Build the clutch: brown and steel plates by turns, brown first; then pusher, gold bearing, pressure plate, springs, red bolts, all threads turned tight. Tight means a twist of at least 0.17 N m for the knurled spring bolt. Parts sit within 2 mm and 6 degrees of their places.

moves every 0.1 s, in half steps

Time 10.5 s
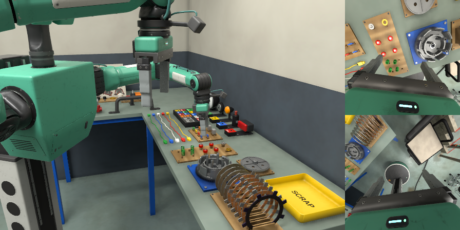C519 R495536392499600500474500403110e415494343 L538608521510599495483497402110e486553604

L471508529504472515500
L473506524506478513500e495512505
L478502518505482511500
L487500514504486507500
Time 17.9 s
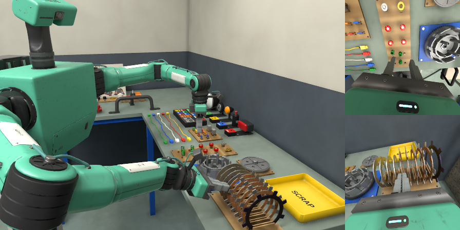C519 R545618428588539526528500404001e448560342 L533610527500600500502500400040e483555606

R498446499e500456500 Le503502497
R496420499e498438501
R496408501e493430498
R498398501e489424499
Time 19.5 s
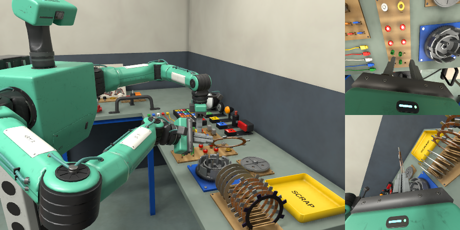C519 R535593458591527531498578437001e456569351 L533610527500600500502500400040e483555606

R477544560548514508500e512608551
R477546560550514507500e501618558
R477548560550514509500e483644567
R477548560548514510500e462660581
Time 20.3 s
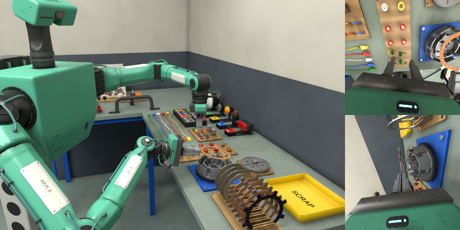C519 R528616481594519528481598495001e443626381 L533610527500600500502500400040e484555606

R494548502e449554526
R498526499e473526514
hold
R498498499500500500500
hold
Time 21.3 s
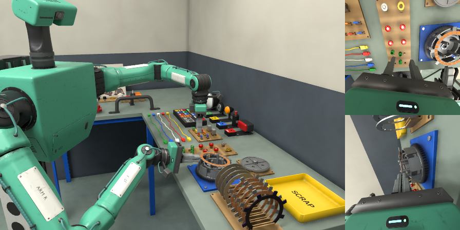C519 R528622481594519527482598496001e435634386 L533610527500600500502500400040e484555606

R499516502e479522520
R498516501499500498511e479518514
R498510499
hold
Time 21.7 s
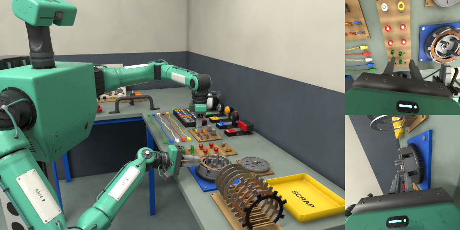C519 R528625482594518527482598496013e431638389 L533610527500600500502500400040e484555606

hold
hold
R498498499
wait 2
R488496495
R476494490
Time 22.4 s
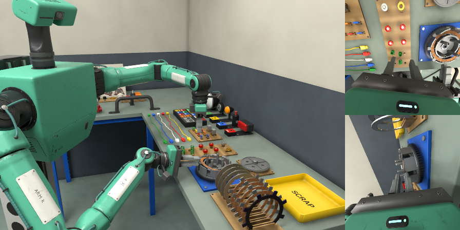C519 R528625481594518527482598496012e430638388 L533610527500600500502500400040e484555606

R470490483492498500500
R473486476481494497500
R485484469468488496500e527458441
R500484463457484495500e544436428
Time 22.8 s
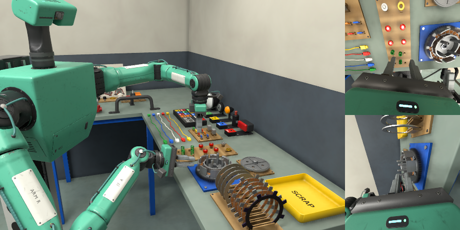C519 R523622476593522529485596476012e431635380 L533610527500600500502500400040e484555606

R505482459453482494500e548426427
R505482459451482495500e543424432
R504482462451482495500e541420439
R504480462451482495500e538416444
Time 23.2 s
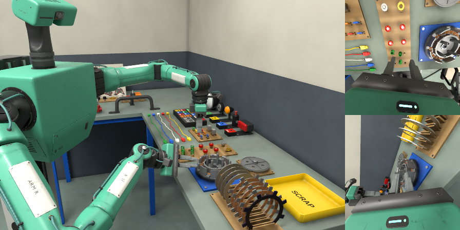C519 R524619468590529532493583445012e440618364 L533610527500600500502500400040e484555606

R510484462451482495500e534416451
R515488463451482495500e530416459
R520494466453482496500e528418465
R522498467453482496500e527420472
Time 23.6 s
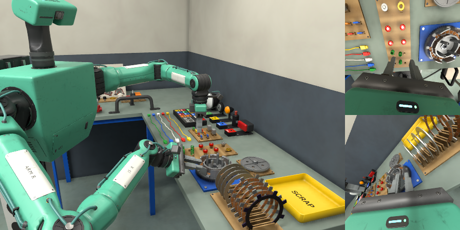C519 R528617460587538532505557418012e447600355 L533610527500600500502500400040e484555606

R524498466453482494500e525422477
R526498466451482495500e525422485
R526498468451484495500e524424489
R524498468453484494500
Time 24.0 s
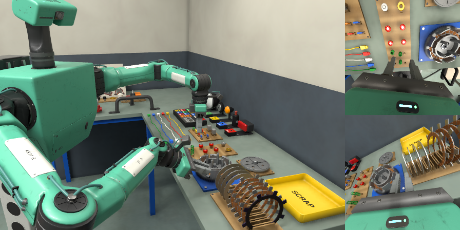C519 R534617452584547527521518404012e452583351 L533610527500600500502500400040e483555606

R520498474462486496500
R515500479470490498500
R505500488485494500500
R499498496496498499500
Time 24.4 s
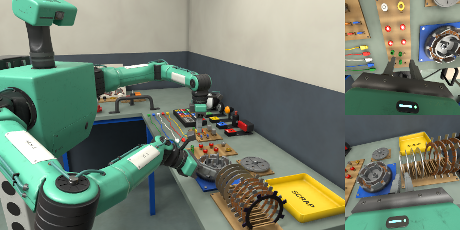C519 R537618448583550524528501404012e454574350 L533610527500600500502500400040e483555606

hold
hold
R509506504
R521512507
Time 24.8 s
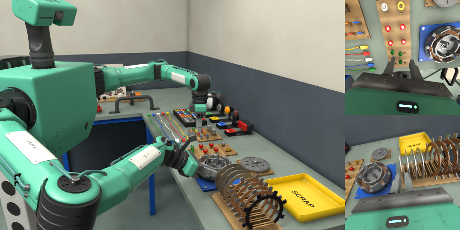C519 R539619449583550524528500404012e455575351 L533610527500600500502500400040e483555606

R525514508e516500520
R522512506e513502517
R514506505
hold
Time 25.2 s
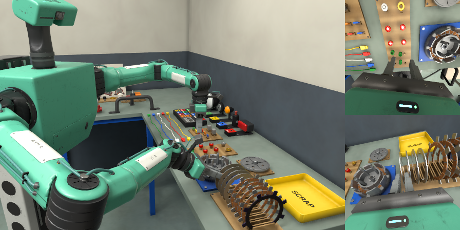C519 R544621450583550524528500404012e457575354 L533610527500600500502500400040e483555606

hold
R496498499501500502488
R498498499
hold
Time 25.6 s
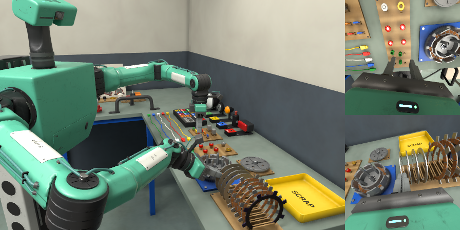C519 R543621450582551524528501404002e457575354 L533610527500600500502500400040e483555606

hold
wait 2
R498472499
R498442499
R496416499e504448493
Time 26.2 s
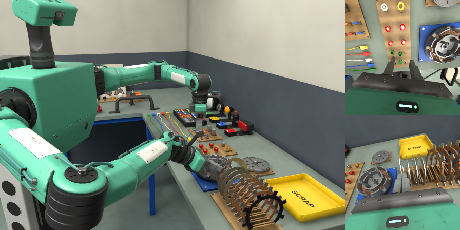C519 R543613450582551524528501404002e458572354 L533610527500600500502500400040e483555606

R494406502506502498500e505444496
R492428515521510500500
R487460527538516504500
R486484533549518505500
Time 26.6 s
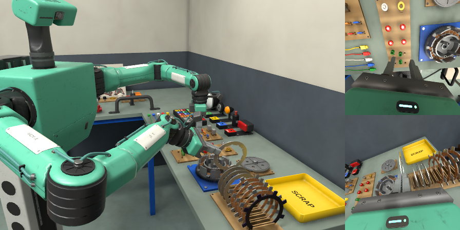C519 R542600455584548527519521404002e458568354 L533610527500600500502500400040e483555606

R487496535551518505500e498568515
R485502535549520505500
R483502536550520507500
R483504536552520507500
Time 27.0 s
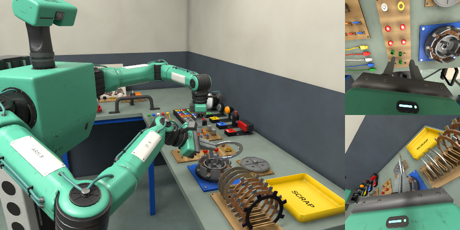C519 R539601463586541531503556418002e458584358 L533610527500600500502500400040e483555606

R485506535551520505500e489582536
R485512535549520505500e486582541
R483514538549518505500e482586547
R483518538551520505500e476590554
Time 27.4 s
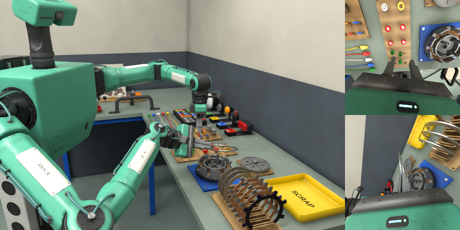C519 R536604471589532531489583446002e455602367 L533610527500600500502500400040e483555606

R483518538551520505500
R484518540549520505500
R485522537549518505500e465580568
R488534532541516505500e460570559
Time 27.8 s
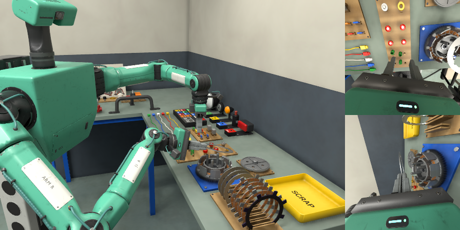C519 R534609480593525528479596482002e448622381 L533610527500600500502500400040e484555606

R488546524532512504500e459560549
R491548513519508501500e464542527
R495546504e475524509
R498528499
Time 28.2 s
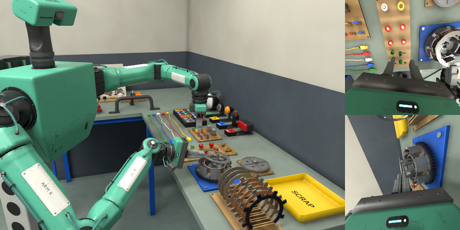C519 R533620483594523526477597495002e440631388 L533610527500600500502500400040e484555606

hold
hold
hold
hold
R498506501
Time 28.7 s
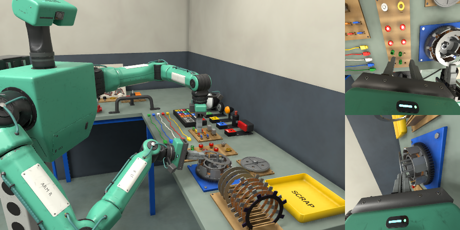C519 R533620483594523527477597494002e440632388 L533610527500600500502500400040e484555606

R500516500499498498500
R498520501
R498520499500500500510
R498512499
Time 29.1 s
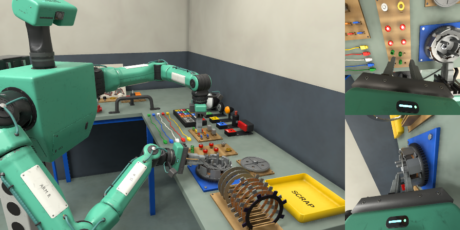C519 R533625483593523527478597494012e438633388 L533610527500600500502500400040e484555606

hold
R498498499
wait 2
R486494495
R476492490
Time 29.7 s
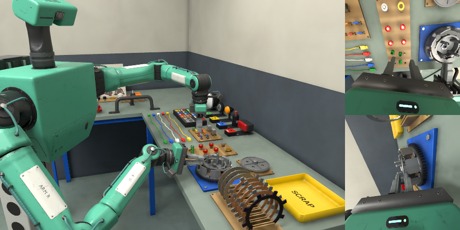C519 R531625482593523527478597494012e437634388 L533610527500600500502500400040e484555606

R471488479493498498500e497490468
R473484464482494495500
R485482446469490492500
R498484434459486493500e522438413
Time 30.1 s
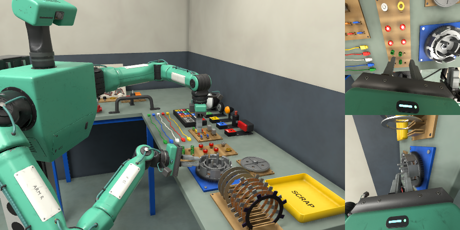C519 R527622475593524528482596480012e436630378 L533610527500600500502500400040e484555606

R505482428452484492500e524422408
R505480428452484490500e518420414
R503480429451484489500e513418418
R505482428452484490500e508416423
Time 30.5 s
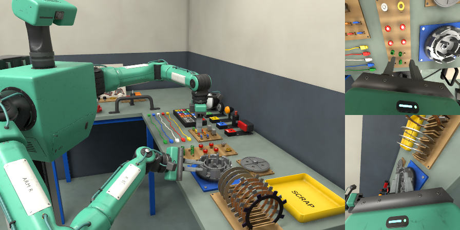C519 R528618459591528530493583444012e440612358 L533610527500600500502500400040e484555606

R509484429454484490500e502418431
R514488430452484490500e500418440
R517492433452486490500e499424451
R521494434454486490500e498424457
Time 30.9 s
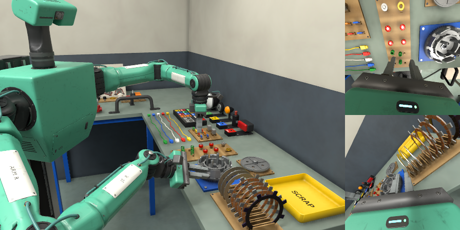C519 R531616444590532530506557418012e440595344 L533610527500600500502500400040e483555606

R526498435454484492500
R526498435452484492500
R524498435452484490500
R524498437454486490500e496436478
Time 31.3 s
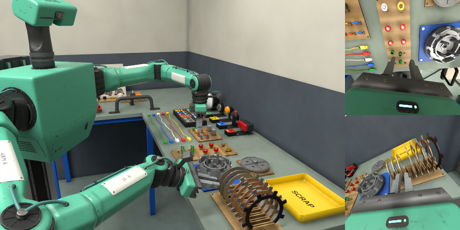C519 R537616429589537528521523405012e438579337 L533610527500600500502500400040e483555606

R519498449462488492500e501446487
R514498461471492493500
R506498478485496498500
R502496493496498499500
